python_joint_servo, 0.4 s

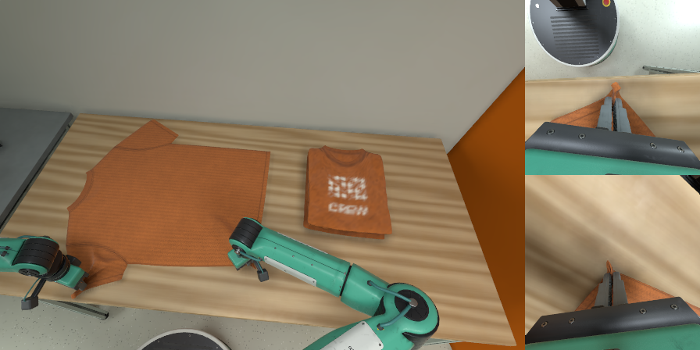R joints 81 60 -97 126 -103 80 -156, 448 -260 15, 1 0 -100, -68 74 -1, 4. L joints 88 60 -110 141 78 -78 69, 328 232 15, -10 0 -100, 22 98 -2, 5. Torso joints 563. Base. Camera 183 -317 884, 56 4 -83, 9 -100 1
right.servo_j([1.417, 1.055, -1.694, 2.200, -1.798, 1.399, -2.716])
right.gripper.move(0.004)
left.servo_j([1.544, 1.051, -1.923, 2.466, 1.362, -1.360, 1.211])
left.gripper.move(0.005)
torso.move(0.563)
base.move(0.000, 0.000, 0.000)

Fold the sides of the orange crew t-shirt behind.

right.servo_j([1.423, 1.056, -1.687, 2.194, -1.771, 1.410, -2.719])
right.gripper.move(0.005)
left.servo_j([1.568, 1.056, -1.900, 2.472, 1.412, -1.380, 1.211])
left.gripper.move(0.000)
